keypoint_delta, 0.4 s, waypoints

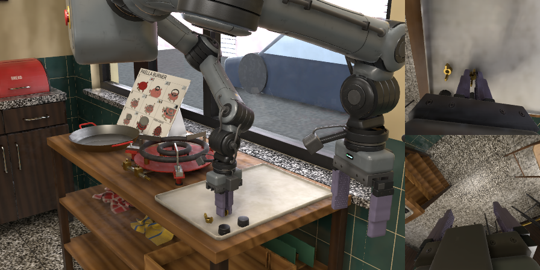R 259 367 717, 0 100 0, 30 0 -95, 94. L 57 610 1223, 0 100 0, 80 0 60, 16. Base. Camera 1484, 0 30 95, 100 1 0

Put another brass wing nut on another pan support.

R500500500 L496405506487500491513500509 B500500500
